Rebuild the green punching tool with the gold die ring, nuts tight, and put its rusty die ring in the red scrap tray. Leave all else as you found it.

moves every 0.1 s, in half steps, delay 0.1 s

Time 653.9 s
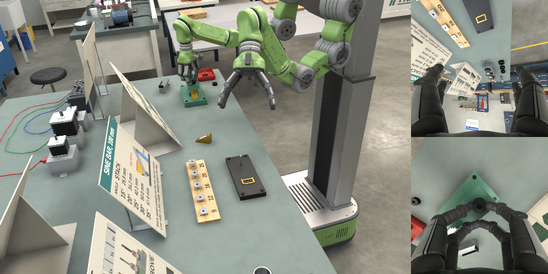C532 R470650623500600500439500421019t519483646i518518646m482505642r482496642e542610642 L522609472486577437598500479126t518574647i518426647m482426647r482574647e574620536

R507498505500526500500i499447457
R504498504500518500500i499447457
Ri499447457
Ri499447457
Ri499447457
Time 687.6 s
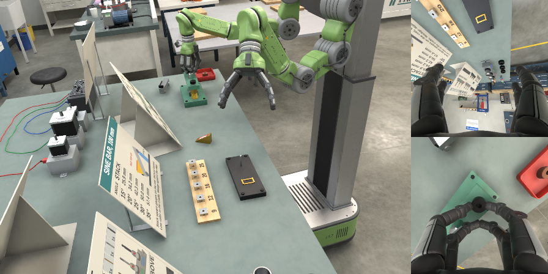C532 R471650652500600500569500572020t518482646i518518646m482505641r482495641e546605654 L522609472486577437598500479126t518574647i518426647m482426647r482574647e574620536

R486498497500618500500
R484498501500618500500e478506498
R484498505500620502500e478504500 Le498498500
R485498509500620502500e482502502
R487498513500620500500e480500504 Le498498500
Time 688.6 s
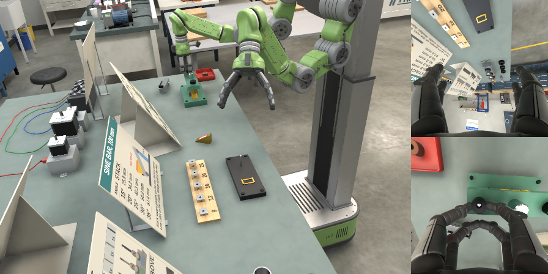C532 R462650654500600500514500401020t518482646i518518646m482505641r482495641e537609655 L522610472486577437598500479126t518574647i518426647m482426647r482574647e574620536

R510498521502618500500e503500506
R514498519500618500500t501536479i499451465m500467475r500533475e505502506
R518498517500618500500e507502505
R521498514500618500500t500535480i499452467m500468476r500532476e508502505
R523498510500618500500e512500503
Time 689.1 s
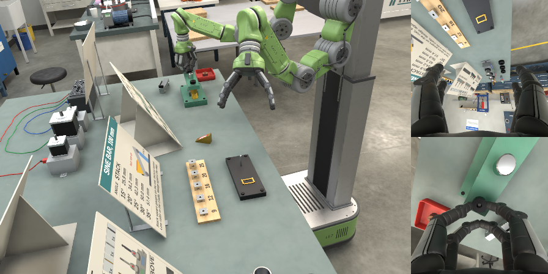C532 R464650659500600500417500444020t519482646i518518646m482505641r482495641e539610656 L522609472486577437598500478126t518574647i518426647m482426647r482574647e575620536

R524498504500618500500t500534480i499452467m500469477r500531477e514496501 Le492506497
R522498502500614500500t500534481i499453468m500469478e512498501
R518498498498594500500t500533481i499453468r500531478e508502499
R514498499498568500500t500526487i499462479m500476485r500524485
R508498499500536500500t500509497i500486495m500491496r500509496
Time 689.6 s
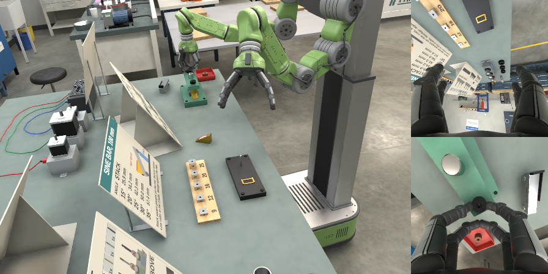C532 R469650660499600500408499539020t518482646i518518646m482505641r482495641e543610657 L522609472486577437598500479126t518574647i518426647m482426647r482574647e574620536

Rt500499500i500500501m500500501r500501500
R502498500500498498500t500499500i500501500m500501500r500499500
Rt500501499i500499500m500499499r500501499
R502500500500496500500t500501499i500500499m500499499r500501499
R502498500500490500500t500498499i500503499m500502499r500498499
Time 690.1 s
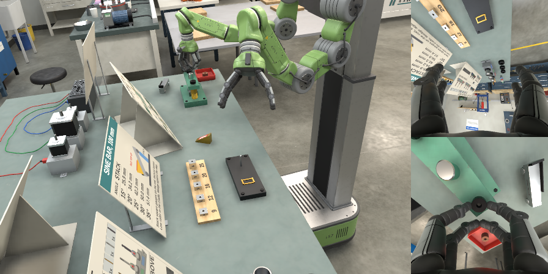C532 R469650660500600500412500547025t518479646i518520647m482507642r482493642e543611657 L522609472486577437598500479126t518574647i518426647m482426647r482574647e574620536

R498492500500472500500t500493500i500506499m500512502r500488502
R494488503500448500500t500492501i500507500m500515504r500485504
R490488503500418500500t500496501i500504500m500514504r500486504
R488490501500396500500t500501501i500501501m500509503r500491503
R486494497500386500500t500502500i500499500m500505501r500495501
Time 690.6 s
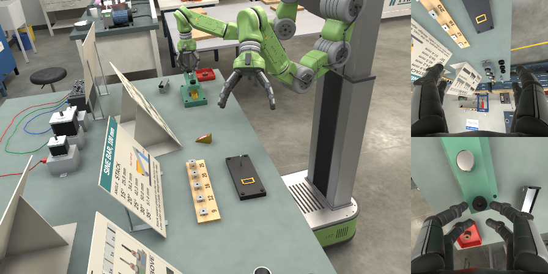C532 R467648660500600501400500498038t518472646i518527646m482521645r482479646e542608657 L522609472486577437598500479126t518574647i518426647m482426647r482574647e574620536

R485498493500384500500m500503501e490468497 Le498502500
R489498491500384500500r500498500
R491498489500384500500
R495498486500382500500m500501500
R497496484500382500500
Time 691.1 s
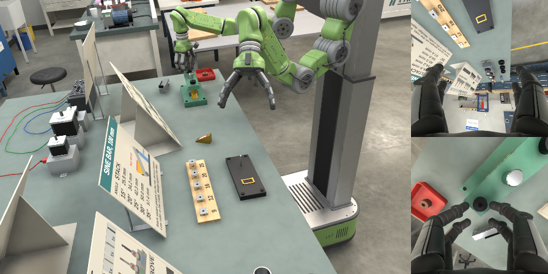C532 R463648657500600500457501410035t518474646i518526646m482525647r482475646e540600656 L522609472486577437598500479126t518574647i518426647m482426647r482574647e574620536

R503498484500384500500
R505498484500384500500e501500494
R509500485500384500500
R513500487500384500500e506502495
R515498489500384500500e508502495
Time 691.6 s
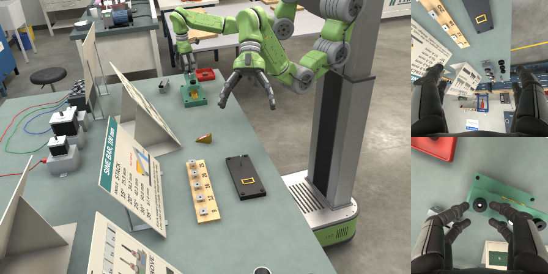C532 R464648653500600501561500421035t518474646i518526646m482526647r482474646e540597654 L522609472486577437598500479126t518574647i518426647m482426647r482574647e574621536

R517498492500384500500e510506497
R518498494500384500500e510508499
R520498498500382498500e510506499
R518498504500382498500e510506501
R519500506500384500500e510508503
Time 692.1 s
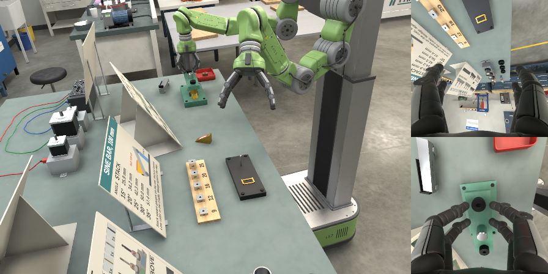C532 R468648651500600500598500520035t518474646i518526646m482526647r482474646e544599653 L522609472486577437598500479126t518574647i518426647m482426647r482574647e573621536

R517500511500384500500e508512503 Le502496502
R513498513500382500500e506510503
R511504515500384500500e503506506
R507508515500388500500m500499500e503504506
R505508514500408500500t500506499i500492498m500491498r500508498e500500504
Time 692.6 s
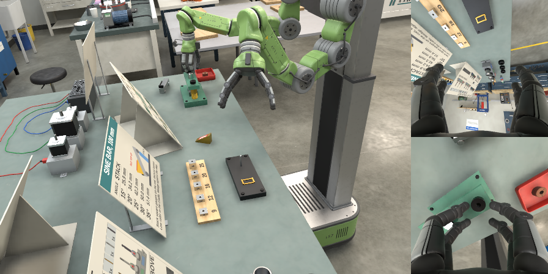C532 R471648654500600500527500596035t518474646i518526646m482526647r482474646e547601655 L522609472486577437598500479126t518574647i518426647m482426647r482574647e574620536

R503508510500434500500t500502500i500498500m500498500r500502500
R503506506500464500500t500506500i500494500m500494500r500506500
R502500504500488500500t500510501i500491501m500491501r500509501
Rt500508497i500488496m500488496r500512496
R502498502t500522489i500470484m500470484r500530484
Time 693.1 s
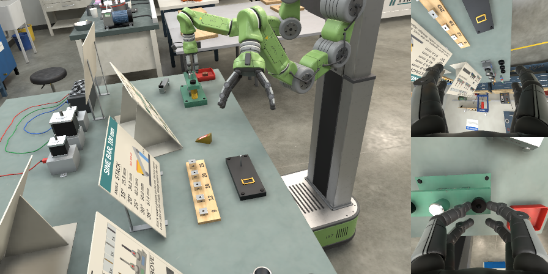C532 R472650656500600500485500599023t518480648i518519647m482517647r482483646e548601655 L522609472486577437598500479126t518574647i518426647m482426647r482574647e574620536

Rt500535477i500453465m500458467r500542468
Rt500539474i500451461m500462468r500538469
Rt500541474i500449460m500463470r500537471
Rm500463471
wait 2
R502496498500522500500
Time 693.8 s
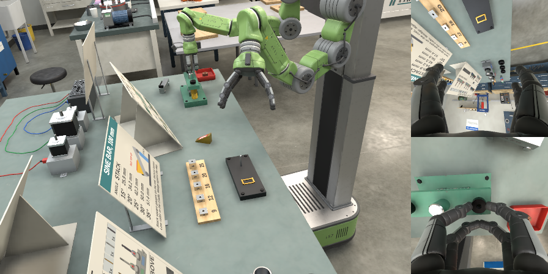C532 R472650656500600500485500599020t519482645i518517645m482504640r482495640e548601655 L522609472486577437598500479126t518574647i518426647m482426647r482574647e574620536

R501496494500548500500
R499496492500576502500
R499496488500596502500
R495496488500606500500
R491496491500608500500
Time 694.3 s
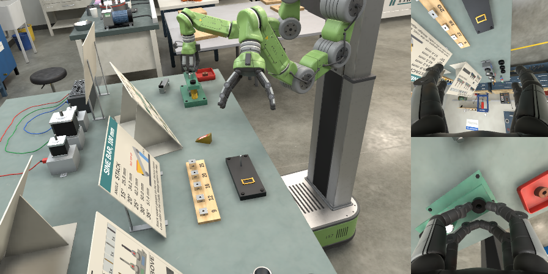C532 R471650653500600500546500589020t518482645i518517645m482504640r482495640e547604654 L522609472486577437598500479126t518574647i518426647m482426647r482574647e574620536

R489496493502608502500
R490496495502608502500
R488496499500608502500
R486496503500608500500
R487496507500608500500e478504502
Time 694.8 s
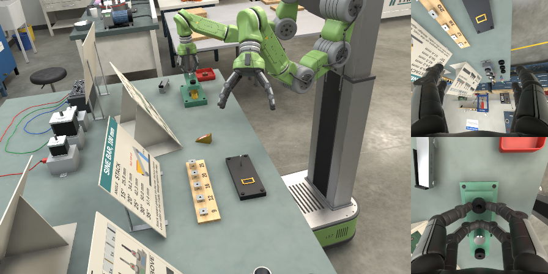C532 R468650651500600500600500508020t518482645i518517645m482504640r482495640e543609653 L522610472486577437598500479126t518574647i518426647m482426647r482574647e574620536

R489496509500608502500e484496501
R491496513500608502500e486498503
R491496515500608500500e486498503
R493496517500608500500e488496505
R498496518502608500500
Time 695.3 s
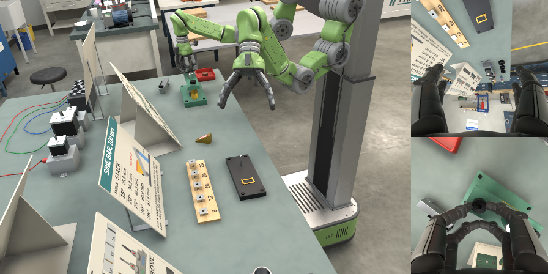C532 R464650652500600500560500420020t518482645i518518645m482504640r482495640e538610654 L522610472486577437598500479126t518574647i518426647m482426647r482574647e574620536

R502496520502608500500e492500505
R504496520500608500500e499496506
R508496519500608500500e501498506
R512496517500604500500e503502506
R511496515500594500500t501538475i500448459m500463469r500537470e502500504
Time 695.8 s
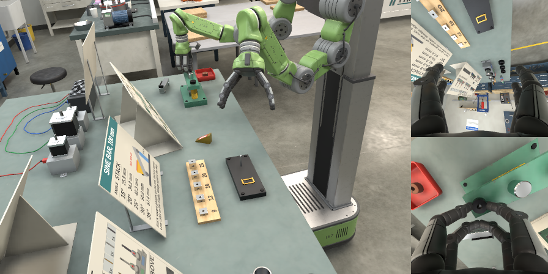C532 R463650657500600500463500407020t518483645i518518645m482504640r482495640e538610656 L522609472486577437598500479126t518574647i518426647m482426647r482574647e574620536

R513496511500580500500e502500504
R511496507500558500500e502498502
R508496505500540500500e498496502
R508496503500524498500e496496500
R506496503500514498500e496498500
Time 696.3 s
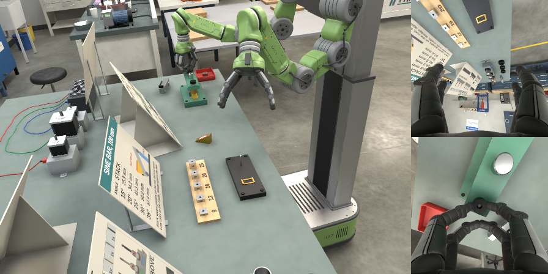C532 R465650659500600500419500442020t518483645i518518645m482504640r482495640e539610657 L522609472486577437598500479126t518574647i518426647m482426647r482574647e574620536

R506496501500508500500
R506496501
hold
hold
R506496501500516500500
R508496503500528500500e498496500
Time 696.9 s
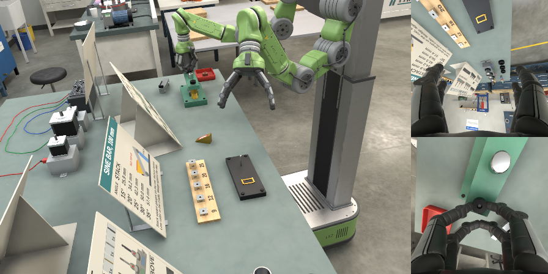C532 R465651659500600500416500445020t518483645i518518645m482504640r482495640e539610657 L522609472486577437598500479126t518574647i518426647m482426647r482574647e574620536

R508496503500524498500e500490500 Le498500500
R506496503500514498500e498490500 Le498502498
R504496504500508500500
hold
hold
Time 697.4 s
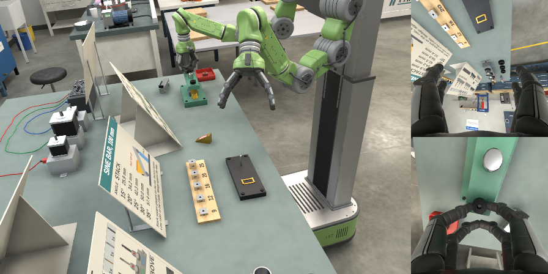C532 R465650659500600500409500459020t517483645i518518646m482504640r482495640e540610657 L522610472486577437598500479126t518574647i518426647m482426647r482574647e574620536

R506496503500516500500
R508496503500530500500
R507496505500526500500t501538476i499447458
R503498510500516500500
hold
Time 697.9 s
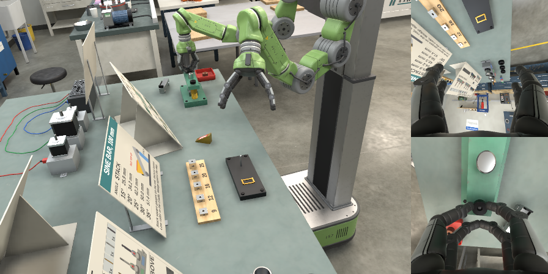C532 R466650658500600500404500471018t519484645i518518645m482504640r482495640e540611656 L522610471486577437598500479126t518574647i518426647m482426647r482574647e574620536

hold
Rt501529485i499456472m500470479r500530480
Rt500511496i500483493m500488494r500511494
Rt500499500i500500501m500500501r500501500
Rt500499500i500501500m500501500r500499500
Rt500499500i500501500m500501500
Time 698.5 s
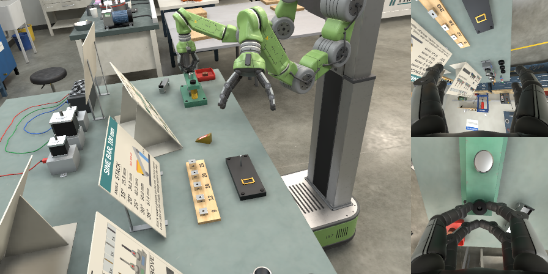C532 R466650659500600500403500474021t518482645i518520646m482505641r482494641e540611657 L522610471486577437598500479126t518574647i518426647m482426647r482574647e574620536

Rt500499499i500500499m500501499r500499499
Rt500495500i500503499m500507501r500493501
Rt500492500i500504499m500513503r500487503
Rt500493501i500504500m500515504r500486504
Rt500498501m500512503r500488503
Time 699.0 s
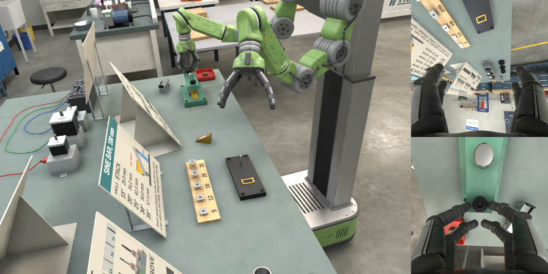C532 R466650660500600500403500475031t518476645i518524646m482512643r482487642e540611657 L522609472486577437598500478126t518574647i518426647m482426647r482574647e574620536

Ri500501501m500508502r500493503
R502498500r500496502
Rr500498501
Rr500499500
hold
R504496500
R504488500
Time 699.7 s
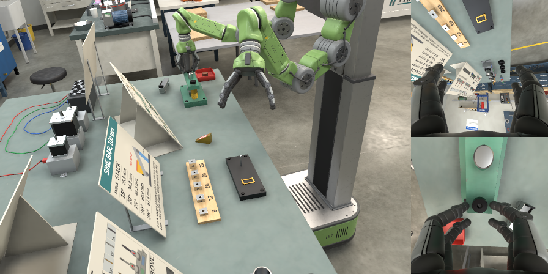C532 R466650660500600500403500475036t518474646i518526647m482525646r482475646e540611657 L522609472486577437598500479126t518574647i518426647m482426647r482574647e574620536

R502478502t500498500i500501500m500502500r500498500
R502460504
R505444510t500497500i500503500m500504500r500497500
R510442525t500497500i500503500r500497500
R518454543i500503500m500503500r500497500
